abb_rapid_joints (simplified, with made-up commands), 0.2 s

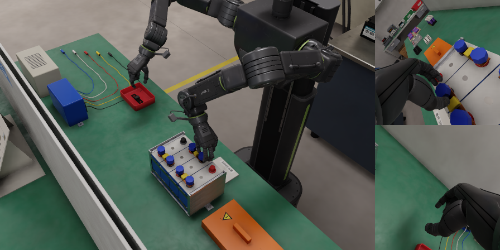R joints 113 76 -121 129 -124 59 -118, 467 -286 216, 0 0 -100, 100 1 0, 22, tips 12 15 105, 13 63 105, 5 36 62, -8 34 55, -18 33 50. L joints 115 4 -136 101 102 -81 166, 461 103 154, 0 0 -100, -11 -99 0, 32, tips 13 -17 105, 20 -62 105, 5 -62 105, -8 -34 55, -18 -33 50. Torso joints 710. Base. Camera 959 684 1055, -42 -57 -71, -80 60 0
T_ROB_R: MoveAbsJ [113.1,76.5,-120.7,129.0,-124.0,59.2,-117.7], v10, fine, tool0;
T_ROB_R: g_MoveTo 22.2;
T_ROB_R: Set_thumb [12.4,15.1,104.6];
T_ROB_R: Set_index [12.5,63.4,105.0];
T_ROB_R: Set_middle [5.4,36.3,62.1];
T_ROB_R: Set_ring [-8.2,33.5,55.5];
T_ROB_R: Set_little [-18.0,33.2,50.1];
T_ROB_L: MoveAbsJ [114.7,4.2,-136.3,101.0,101.9,-80.6,165.8], v10, fine, tool0;
T_ROB_L: g_MoveTo 32.1;
T_ROB_L: Set_thumb [13.0,-17.3,104.8];
T_ROB_L: Set_index [20.4,-61.9,105.2];
T_ROB_L: Set_middle [5.3,-62.0,105.3];
T_ROB_L: Set_ring [-8.1,-33.9,55.5];
T_ROB_L: Set_little [-17.5,-32.8,49.8];
Set_torso [709.6];
Set_base [0.0,0.0,0.0];

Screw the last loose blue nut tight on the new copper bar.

T_ROB_R: MoveAbsJ [113.2,76.6,-120.7,129.1,-123.9,59.3,-117.7], v10, fine, tool0;
T_ROB_R: g_MoveTo 22.4;
T_ROB_R: Set_thumb [12.5,15.4,104.5];
T_ROB_R: Set_index [12.5,63.5,104.9];
T_ROB_R: Set_middle [5.4,36.4,62.2];
T_ROB_R: Set_little [-17.5,33.2,49.5];
T_ROB_L: MoveAbsJ [114.6,2.3,-137.5,96.8,108.7,-81.5,169.1], v100, fine, tool0;
T_ROB_L: g_MoveTo 32.0;
T_ROB_L: Set_thumb [12.9,-17.4,104.7];
T_ROB_L: Set_index [20.4,-62.0,105.2];
T_ROB_L: Set_middle [5.3,-60.9,105.2];
T_ROB_L: Set_ring [-8.1,-33.9,55.3];
T_ROB_L: Set_little [-17.3,-32.8,49.6];
Set_base [0.0,-0.2,0.0];
